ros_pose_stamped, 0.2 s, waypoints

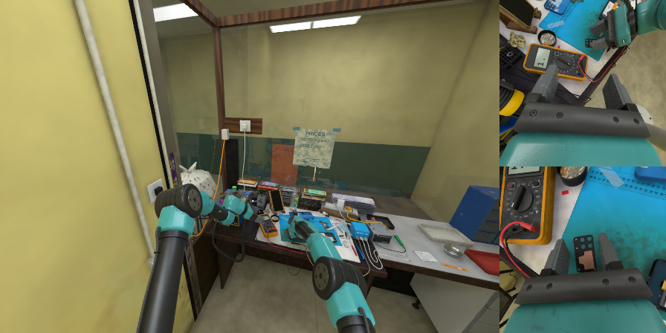R 892 157 34, 51 56 -65, 74 -67 0, 49. L 797 329 165, 55 -61 -57, -75 -66 -1, 76. Camera 54 39 780, 84 39 -37, 42 -91 0
right_pose: {position: {x: 0.8920, y: 0.1575, z: 0.0342}, orientation: {x: -0.829, y: -0.371, z: -0.383, w: 0.168}}
right_gripper: {position: 0.0494}
left_pose: {position: {x: 0.7966, y: 0.3292, z: 0.1647}, orientation: {x: 0.808, y: -0.364, z: 0.423, w: 0.187}}
left_gripper: {position: 0.0761}

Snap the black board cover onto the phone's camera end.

right_pose: {position: {x: 0.8922, y: 0.1592, z: 0.0290}, orientation: {x: -0.826, y: -0.378, z: -0.382, w: 0.172}}
left_pose: {position: {x: 0.7966, y: 0.3295, z: 0.1647}, orientation: {x: 0.809, y: -0.362, z: 0.424, w: 0.186}}
